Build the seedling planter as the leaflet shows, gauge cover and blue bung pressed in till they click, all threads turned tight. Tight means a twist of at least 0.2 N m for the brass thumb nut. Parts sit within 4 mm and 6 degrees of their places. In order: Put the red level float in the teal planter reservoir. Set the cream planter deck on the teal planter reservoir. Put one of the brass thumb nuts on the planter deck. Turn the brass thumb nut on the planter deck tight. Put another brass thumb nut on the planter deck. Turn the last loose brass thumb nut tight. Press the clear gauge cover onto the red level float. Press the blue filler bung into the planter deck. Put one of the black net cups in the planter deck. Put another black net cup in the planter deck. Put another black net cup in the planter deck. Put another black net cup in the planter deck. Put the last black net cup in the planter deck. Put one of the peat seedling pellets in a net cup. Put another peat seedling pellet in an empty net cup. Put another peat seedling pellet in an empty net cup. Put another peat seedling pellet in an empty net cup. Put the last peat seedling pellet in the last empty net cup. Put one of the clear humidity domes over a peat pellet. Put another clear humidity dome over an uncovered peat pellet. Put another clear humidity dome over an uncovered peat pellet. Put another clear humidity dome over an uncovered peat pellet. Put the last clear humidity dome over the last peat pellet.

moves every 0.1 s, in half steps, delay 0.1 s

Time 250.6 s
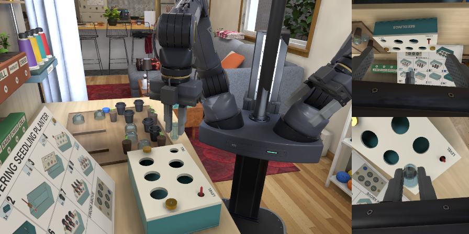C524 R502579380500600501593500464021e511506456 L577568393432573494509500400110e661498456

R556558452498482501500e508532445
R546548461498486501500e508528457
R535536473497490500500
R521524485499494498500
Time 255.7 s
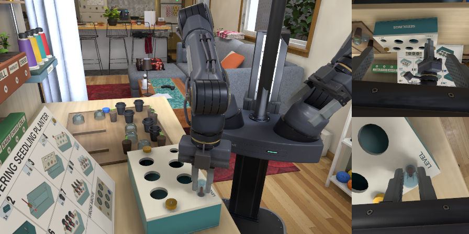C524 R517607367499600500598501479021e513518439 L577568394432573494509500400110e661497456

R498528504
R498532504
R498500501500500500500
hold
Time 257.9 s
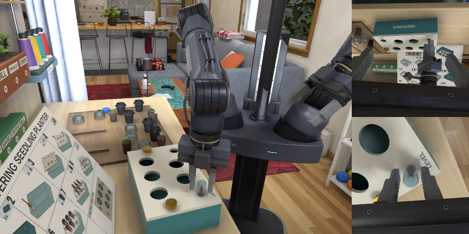C524 R516604367500600500598500479032e513516441 L577568393432573494509500400110e661498456

R461448571500510500500
R440474602500514500500
R429494617500516500500
R430508618500516500500
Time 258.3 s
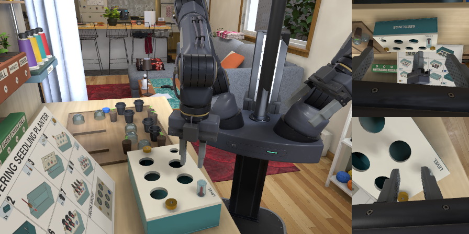C524 R507596382500600499596500472032e508506458 L577568394432573494509500400110e661498456

R429510619500516500500
R428510622502516499500
R430510621503516500500
R430510621501516502500
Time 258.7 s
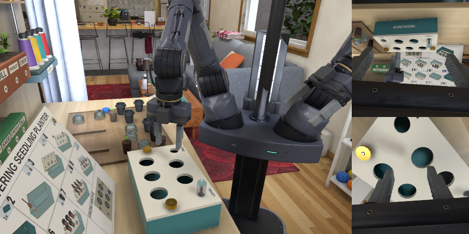C524 R492598406500600500592500461050e504501476 L577568394432573494509500400110e661498456

R430510621500516500500
R428510622500516500500
R429510619501516502500
R430510618503516500500
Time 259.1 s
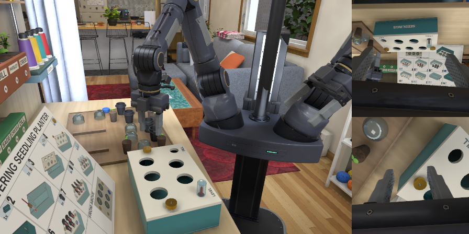C524 R478600428500600499588500452050e505499489 L577568394432573494509500400110e661498456

R428510622502516499500
R430510618500516500500
R430510621501516502500
R430510618501516502500
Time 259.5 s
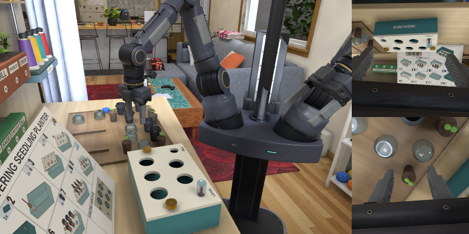C524 R463602453500600500582500442050e507498499 L577568394432573494509500400110e661498456

R429510619500518500500
R428510622500518500500
R428510622501516502500
R429510619501516502500
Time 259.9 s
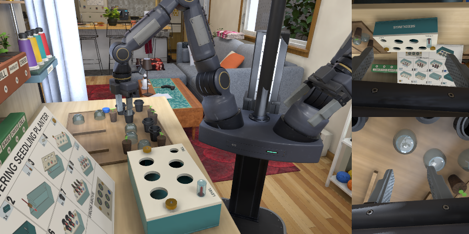C524 R446605480501600500573499432050e504499499 L577568394432573494509500400110e661498456

R430510618501516502500
R430510621501516502500
R430510621501516502500
R430510618500516500500
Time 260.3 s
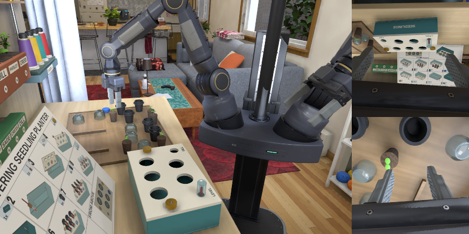C524 R431607505500600500565500424050e493505494 L577568394432573494509500400110e661498456

R430510618500516500500
R438508609501514502500
R451506587501512502500
R469504556
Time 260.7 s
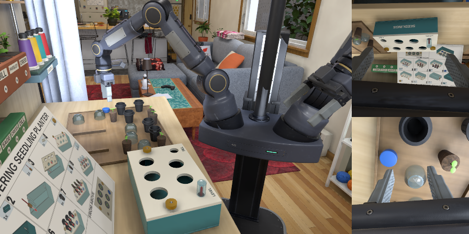C524 R418609525501600500557500418050e481514495 L577568394432573494509500400110e661498456

R487502525 L503500500
hold
hold
hold
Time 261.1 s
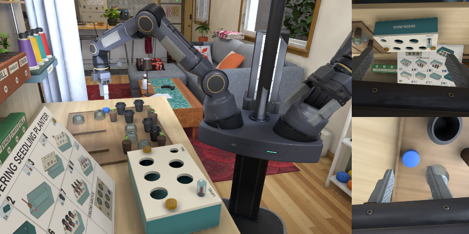C524 R414610532500600500555500416050e476519497 L577568394432573494509500400110e661498456

hold
hold
R504498499500502500500
hold
hold
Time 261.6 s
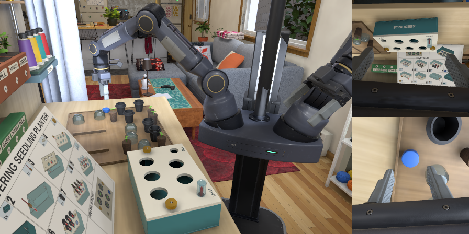C524 R414610532500600501554500416050e476518497 L577568394432573494509500400110e661498456

hold
R500524500
R500552500
R501568502
R501562502
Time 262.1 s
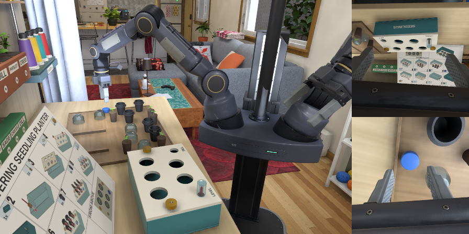C524 R414617532500600500554500416050e473522497 L577568394432573494509500400110e661498456

R503550500
R503536500
R501516502
hold
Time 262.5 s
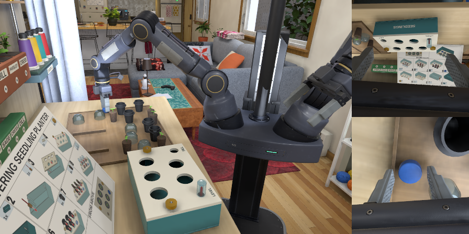C524 R414626532500600500554500416050e470525498 L577568394432573494509500400110e661498456

hold
R503498500500500500460
R503498500500500500460
R503498500500500500460
hold
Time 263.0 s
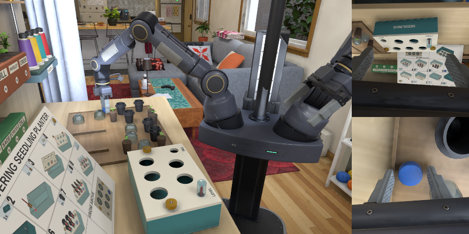C524 R414627532501600501554500416046e470526498 L577568394432573494509500400110e661498456

R501498502500500500462
hold
hold
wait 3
R503466500
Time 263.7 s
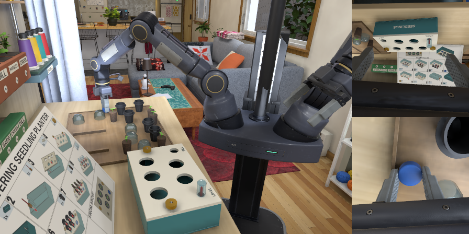C524 R414627532501600501554500416034e470526498 L577568394432573494509500400110e661498456

R504434499
R511408488
R522408473500498500500
R543430442500492500500
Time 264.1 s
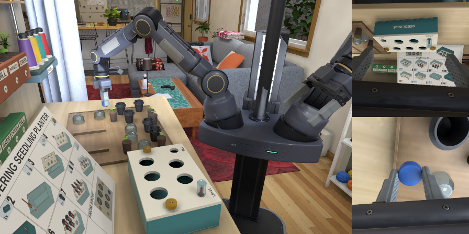C524 R415614530500600501554500416034e477517497 L577568394432573494509500400110e661498456

R563456417500488500500
R574480399500486500500
R579490393500486500500
R579494393499486498500
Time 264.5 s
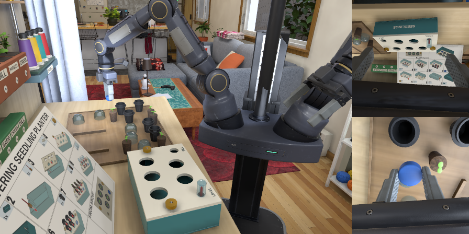C524 R428606513500600501561501421034e494504495 L577568394432574494509500400110e661498456

R579494395499486498500
R577494397499488498500
R579494395499488498500
R576492395500486500500
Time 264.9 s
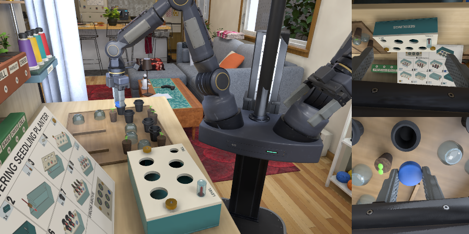C524 R444605491500600501568501427034e507498501 L577568394432574494509500400110e661498456

R576492395500486500500
R578494394499488498500
R577494397499488498500
R579494395499488498500
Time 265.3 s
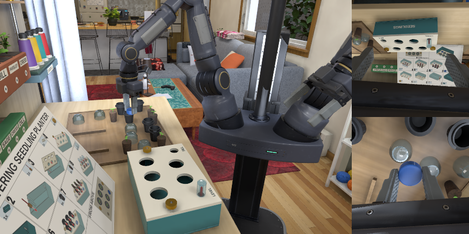C524 R460604470500600501575501433034e511497505 L577568394432573494509500400110e661498456

R577494397499488498500
R576494395499486498500
R576494395500486500500
R576494395500488500500
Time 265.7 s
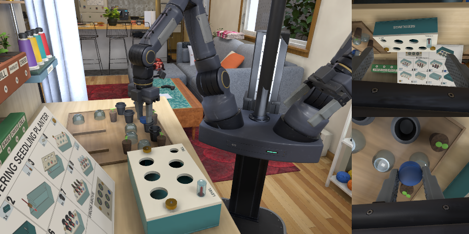C524 R476603448500600501581501441034e508498500 L577568394432573494509500400110e661498456

R576494398499488498500
R576494398499488498500
R573494401497488500500
R562496418497490500500
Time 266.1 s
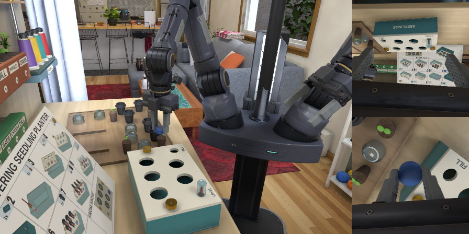C524 R492602427500600501586501448034e505499488 L577568394432573494509500400110e661498456

R544496441499492498500
R524496469
hold
hold
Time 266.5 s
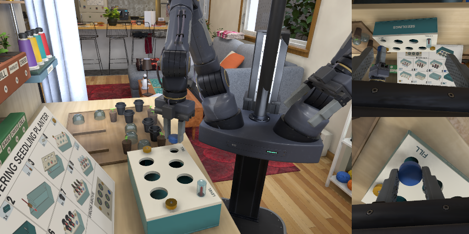C524 R500601416500600501588500452034e505500481 L577568393432573494509500400110e661498456

hold
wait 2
R500500503
R498500504
hold
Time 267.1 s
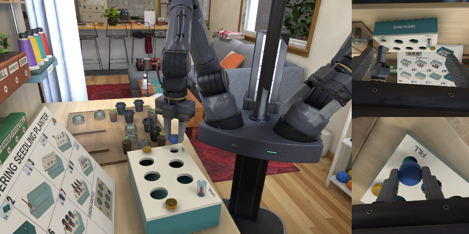C524 R500601416500600501588500452034e505500481 L577568394432573494509500400110e661498456

hold
hold
R501510502
R501522502
R501526502
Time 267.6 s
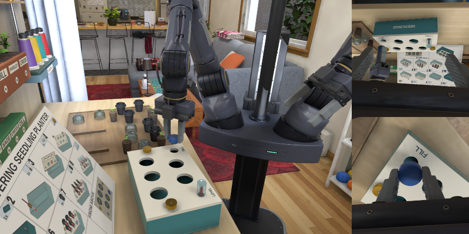C524 R499602416500600501588500452034e504500481 L577568394432573494509500400110e661498456

R501522502
R501514502
R500504503
hold
